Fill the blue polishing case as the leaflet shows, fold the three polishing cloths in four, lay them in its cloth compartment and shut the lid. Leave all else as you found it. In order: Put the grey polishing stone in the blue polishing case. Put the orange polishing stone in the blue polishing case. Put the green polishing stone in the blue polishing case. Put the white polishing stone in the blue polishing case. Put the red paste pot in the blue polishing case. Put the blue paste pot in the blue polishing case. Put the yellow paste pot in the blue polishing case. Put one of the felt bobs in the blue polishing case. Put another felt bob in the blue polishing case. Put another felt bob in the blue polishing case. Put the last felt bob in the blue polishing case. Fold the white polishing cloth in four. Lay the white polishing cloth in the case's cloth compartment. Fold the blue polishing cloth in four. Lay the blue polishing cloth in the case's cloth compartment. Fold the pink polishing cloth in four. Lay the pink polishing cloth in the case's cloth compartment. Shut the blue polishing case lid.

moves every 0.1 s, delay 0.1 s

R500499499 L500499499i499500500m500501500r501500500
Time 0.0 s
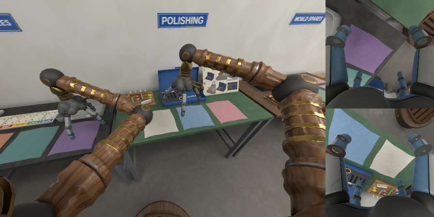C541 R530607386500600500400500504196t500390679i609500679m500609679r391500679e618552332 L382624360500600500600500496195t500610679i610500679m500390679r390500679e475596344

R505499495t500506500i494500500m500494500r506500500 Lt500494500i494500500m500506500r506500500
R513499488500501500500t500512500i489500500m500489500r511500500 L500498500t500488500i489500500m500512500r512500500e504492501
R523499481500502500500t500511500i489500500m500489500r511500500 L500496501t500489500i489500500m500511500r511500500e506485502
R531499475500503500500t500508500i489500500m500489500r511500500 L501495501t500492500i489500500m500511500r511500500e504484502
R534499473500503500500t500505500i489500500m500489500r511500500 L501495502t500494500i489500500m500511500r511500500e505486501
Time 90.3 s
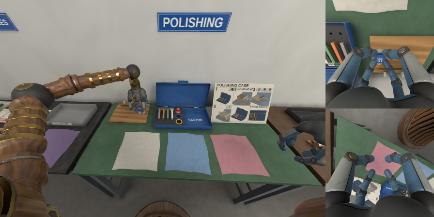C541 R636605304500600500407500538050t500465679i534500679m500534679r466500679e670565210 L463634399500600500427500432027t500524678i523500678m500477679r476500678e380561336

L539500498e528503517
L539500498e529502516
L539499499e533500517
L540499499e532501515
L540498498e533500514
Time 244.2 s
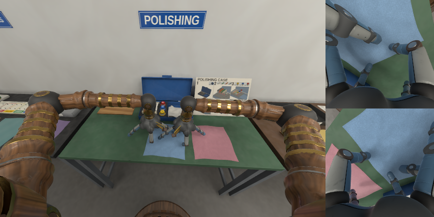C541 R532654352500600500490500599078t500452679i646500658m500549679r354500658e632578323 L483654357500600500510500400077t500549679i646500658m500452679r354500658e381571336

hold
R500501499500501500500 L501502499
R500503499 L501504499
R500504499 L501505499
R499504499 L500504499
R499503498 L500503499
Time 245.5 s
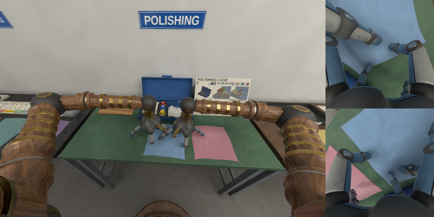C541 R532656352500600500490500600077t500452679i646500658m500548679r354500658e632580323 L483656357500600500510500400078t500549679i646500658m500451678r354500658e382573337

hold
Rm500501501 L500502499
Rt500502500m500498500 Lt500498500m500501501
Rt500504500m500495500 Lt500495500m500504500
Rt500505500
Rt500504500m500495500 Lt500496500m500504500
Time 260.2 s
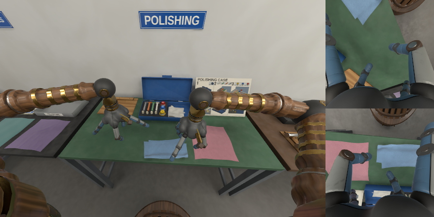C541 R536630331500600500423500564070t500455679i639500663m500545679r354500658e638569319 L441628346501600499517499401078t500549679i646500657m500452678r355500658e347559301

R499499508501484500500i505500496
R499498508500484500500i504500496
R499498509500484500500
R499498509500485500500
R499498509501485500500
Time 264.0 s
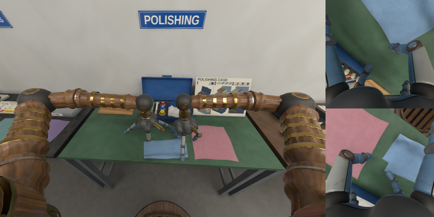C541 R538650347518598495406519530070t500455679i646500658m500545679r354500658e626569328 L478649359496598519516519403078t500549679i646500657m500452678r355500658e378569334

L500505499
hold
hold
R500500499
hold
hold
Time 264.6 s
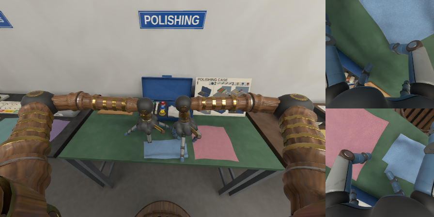C541 R539652347518598495406519530070t500455679i646500658m500545679r354500658e627570328 L478651360497598519516519403078t500549679i646500657m500452678r355500658e378570334

R499501499 L500502498
R499503499499500500500 L500504498
R500504499 L500505498500499499500e501502500
R500503499 L500504499
R500503499 L500502499
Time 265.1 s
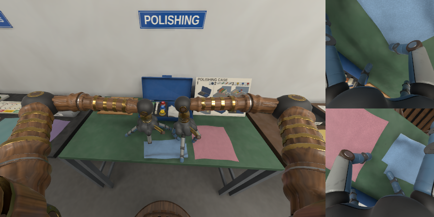C541 R538653347518598494406519529070t500455679i646500658m500545679r354500658e626571328 L478653359497598519517519403077t500548679i646500657m500452678r355500658e378570334

L500502499
R500501500
hold
Lt500502501
hold
L500501500
Rm499502501
Lt500502501
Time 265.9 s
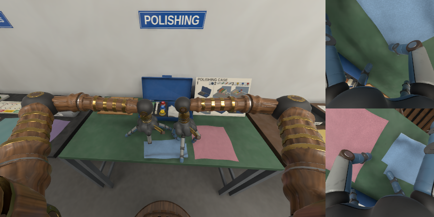C541 R538654347518598494406519529069t500455679i646500658m500544678r354500658e626571328 L478653359497598518517518403077t500548678i646500657m500452678r355500658e378571334

hold
Rm499503501 Lt500503501
Rm499503502 L499502500502501501500
R501501499 L497502500
L494502500t500503502
L491502500
Rm499503501 L490502501
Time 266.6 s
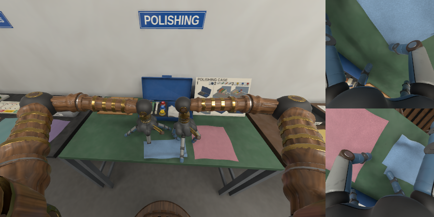C541 R538654347517598494406518529069t500455679i646500658m500544679r354500658e627572328 L476653360497598519516519403077t500548679i646500657m500452678r355500658e376570333

L490503501
L490502500
L490502499t500504501
Rm499504502 L491502500
L493502500
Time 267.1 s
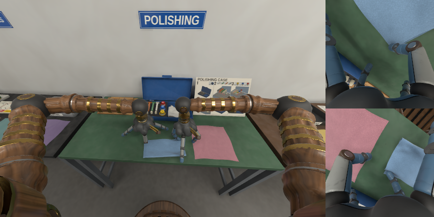C541 R538654347517598494406518529069t500455679i646500658m500544679r354500658e627572328 L471653360497598519516519403077t500548679i646500657m500452678r355500658e372570329

L495502499t500504501
L496502499
hold
Rm498505502
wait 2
R500500499501501498500
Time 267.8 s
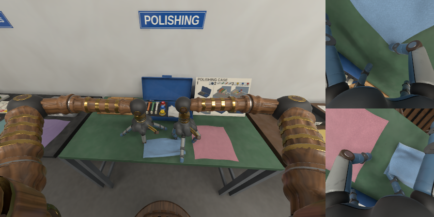C541 R538654347517598494406518529069t500455679i646500658m500544679r354500658e627572328 L470653360497598519516519403077t500549679i646500657m500452678r355500658e370570328

R500499500 L499500499501500501500
R500499503 L499499499
R500498505 L499497499
R500497507 L499493499e501493501
R500495508m500502500 L499488499t500500499
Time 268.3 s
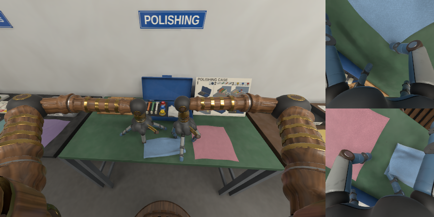C541 R538653349519598495407519530073t500455679i646500658m499548680r354500658e626571329 L469652360496598519516520403081t500552680i646500657m500452678r355500658e370569328

R499491507m501500499 L498484499t500498499
R499486505m501497498e497491503 L495481499t500497499
R500480502m501497499 L491478498
R499476499 L487476496
R495479498 L487483495499500500500
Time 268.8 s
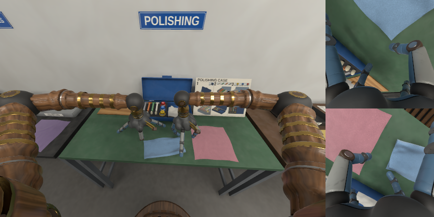C541 R538645352519598495407520530071t500455679i646500658m500546679r354500658e625566329 L465642359497598520516520403078t500549679i646500657m500452678r355500658e366563324

R490483498m500499500 L489491494498500500500
R484484497500498500500e487490508 L487494493497500500500
R478484494500496502500 L484492491496500500500e488494487
R474489489500493503500 L481490489495500500500e486493485
R472495485500490505500 L481490489495500499500e485494483
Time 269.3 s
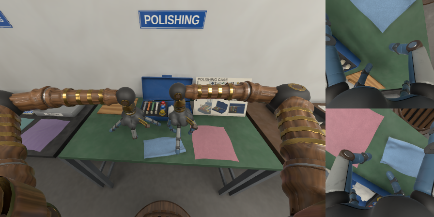C541 R528636349517598496405517524070t500455679i646500658m500545679r354500658e618561333 L457636355497599514516514402078t500549679i646500657m500452678r355500658e359559317

R471498485501489506500 L482491489496500499500e487499484
R472499484501489506500 L483491490496500500500e489499486
R472499484500489506500 L483491490495500500500e489498486
R472499485500489506500 L483491490495500500500e488498485
R474499486500490505500 L484492490496500500500e488499485
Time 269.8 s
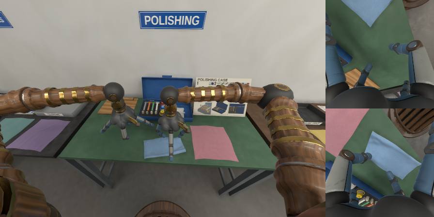C541 R510636341506600500400506501070t500455679i646500658m500545679r354500658e610564338 L446631349499600505516505401078t500549679i646500657m500452678r355500658e351558307

R478499486500491504500 L485492491496500500500e491497487
R483499489501493504500 L489493493497500500500
R488500493500496503500 L494495495498499500500
R495500496500498502500 L498498497
L500499499
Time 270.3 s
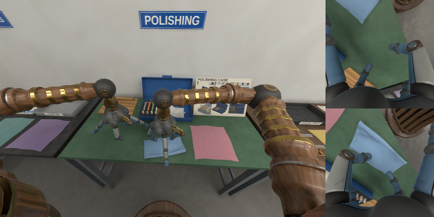C541 R502636337502600501400502492070t500455679i646500658m500545679r354500658e605566340 L442629346499600501516501401078t500549679i646500657m500452678r355500658e348556302

hold
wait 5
R502500499
hold
hold
hold
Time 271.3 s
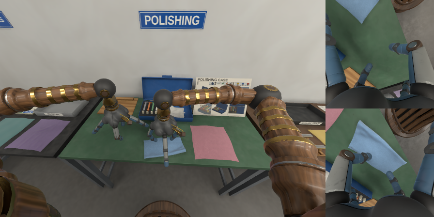C541 R503636337501600501400501492070t500455679i646500658m500545679r354500658e606566340 L442629346499600501516501401078t500549679i646500657m500452678r355500658e348556302

R502506499500499500500
R503513499500498500500
R504520499500497501500
R504524499499496501500
R504527499500496501500
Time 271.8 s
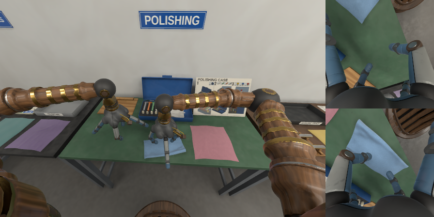C541 R504644337501600500401501487070t500455679i646500658m500545679r354500658e607572339 L442629346499600501516501401078t500549679i646500657m500452678r355500658e348556302

R503526499e502513498
R502520499500499500500
R501512499
R501505499
hold
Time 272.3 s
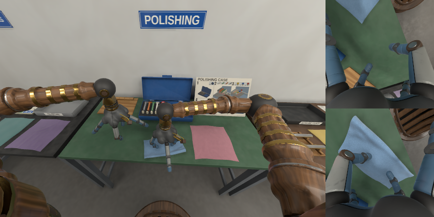C541 R504653337500600500401500485070t500455679i646500658m500545679r354500658e608577339 L441629346499600501516501401078t500549679i646500657m500452678r355500658e348556302

hold
hold
R501502499
R501504499
R501505499
R500504499
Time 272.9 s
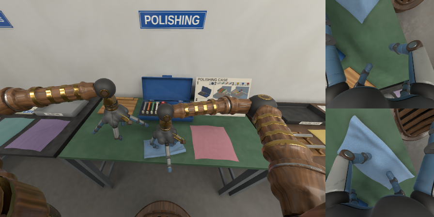C541 R505655337500600500401500485070t500455679i646500658m500545679r354500658e608578339 L441629346499600501516501401078t500549679i646500657m500452678r355500658e348556302

R500503499
R501503499
hold
Rm500501501
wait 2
Rt500504501m500496501
hold
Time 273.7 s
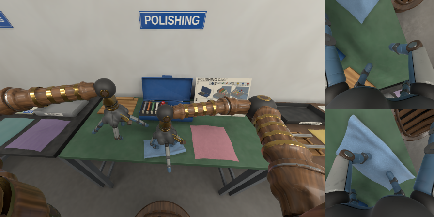C541 R504656337500600500401500485068t500456679i646500658m500543678r354500658e608579339 L442629347499600501516501401078t500549679i646500657m500452678r355500658e348556302

Rt500505500m500496500
Rt500505500m500495500
Rt500505500
R501503499t500504500m500496500
Rt500504500m500496500
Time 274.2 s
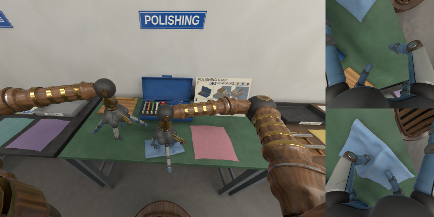C541 R504656337500600500401500485051t500465678i646500658m500536678r354500658e608578339 L441629347499600501516501401078t500549679i646500657m500452678r355500658e348556302

Rt500504501m500497501
Rt500504501m500497501
Rt500504501m500497501
Rt500504500m500496500
Rt500505500
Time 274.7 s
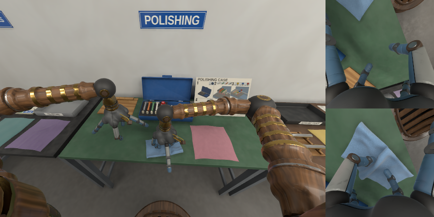C541 R504656337501600500401501485037t500473678i646500658m500530678r354500658e608578339 L441629347499600501516501401078t500549679i646500657m500452678r355500658e348556302

Rm500497501
Rt500503501m500497501
Rt500503501m500497501
Rt500504501m500497501
Rt500504501m500497501
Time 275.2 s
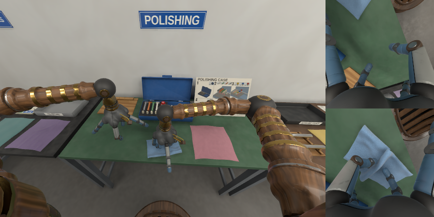C541 R504656337500600500401500485025t500480678i646500658m500524678r354500658e608578339 L441629347499600501516501401078t500549679i646500657m500452678r355500658e348556302

Rt500504501m500496501
Rt500504501m500496501
Rt500504500m500496500
Rt500504500m500496500
Rt500504501m500496501
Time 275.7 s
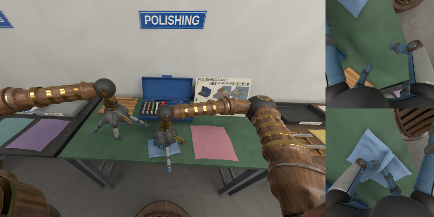C541 R504656337500600500401500485009t500489678i646500658m500517678r354500658e608579339 L441629347499600501516501401078t500549679i646500657m500452678r355500658e348556302

Rt500503501
Rt500503501m500497501
Rt500505500m500496500
Rt500504498m500494497
Rt500512493i495500505m500482490r505500504
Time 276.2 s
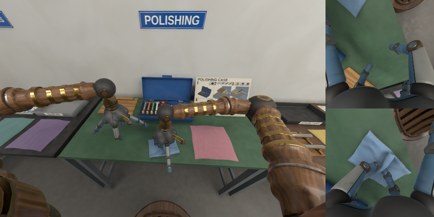C541 R504655337500600500401500485002t500493680i646500658m500514679r354500658e608578339 L441629347499600501516501401078t500549679i646500657m500452678r355500658e348556302

Rt500520487i492500506m500472482r508500506
Rt500522486i492500506m500470480r508500506
Ri492500506r508500506
Rt500521486i492500506r508500506
Ri492500505r508500505
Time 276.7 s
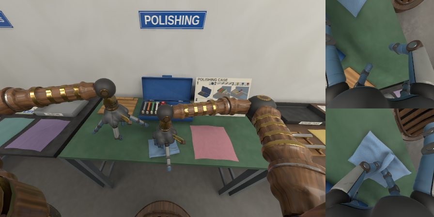C541 R504655337500600500401500485000t500493679i634500667m500513679r366500667e608578339 L441629347499600501516501401078t500549679i646500657m500452678r355500658e348556302

Ri492500505r508500505
Ri492500505r508500505
Ri492500505r508500505
Ri491500505r509500504
Rr508500504
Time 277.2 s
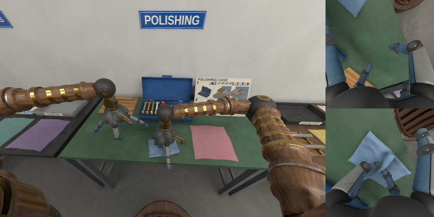C541 R504656337500600500401500485000t500493679i620500675m500513679r381500675e608578339 L441629347499600501516501401078t500549679i646500657m500452678r355500658e348556302

R501499499i495500502r506500503
R501492499i496500501
R501481499501501501500
R501471499
R501467499e501480500
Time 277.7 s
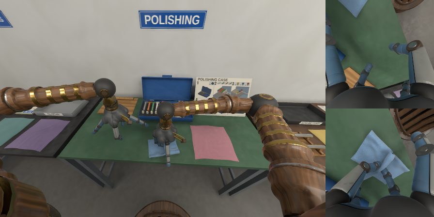C541 R504648337500600501401500486000t500493679i615500677m500513679r385500677e609575338 L441629346499600501516501401078t500549679i646500657m500452678r355500658e348556302

R501467499e499478501
R502467500
R502467501
R504466504
R507470508499501500500
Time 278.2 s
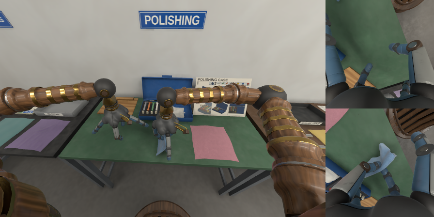C541 R506628339499600501401500486000t500493679i615500677m500513679r385500677e610564338 L442629347499600501517501401078t500549679i646500657m500452678r355500658e348556302

R510472513499503500500e509484495
R513475517500504500500
R513478518500504500500
R513480516500503500500
R511484514500503500500
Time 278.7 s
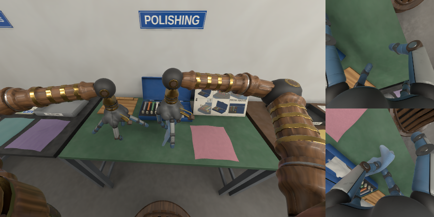C541 R512615348499600500400499493000t500493679i615500677m500513679r385500677e615557335 L441629346499600501516501401078t500549679i646500657m500452678r355500658e348556302

R508488510
R505493506501501500500
R503497502
hold
hold
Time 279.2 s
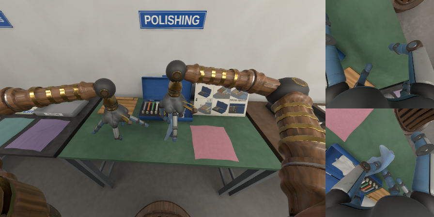C541 R514613351499600500400499494000t500493679i615500677m500513679r385500677e616556334 L441629346499600501516501401078t500549679i646500657m500452678r355500658e348556302

hold
hold
hold
hold
hold
